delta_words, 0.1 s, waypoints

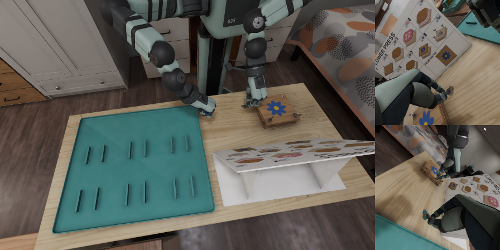R 47 520 362, 1 100 0, 99 -1 -14, 0, tips 14 32 104, 14 43 105, 6 38 53, -8 36 47. L 218 520 400, 0 100 1, -27 -1 96, 0, tips 13 -32 104, 15 -42 105, 6 -38 53, -8 -36 47. Base. Camera 619, -3 85 52, 100 4 0

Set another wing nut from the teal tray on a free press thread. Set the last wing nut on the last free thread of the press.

R right 0 tipaway 0t502510497i502489496m500500500r500500500 L right 0 tipright 1t502491497i501510496m500500500r500501500 B511543501
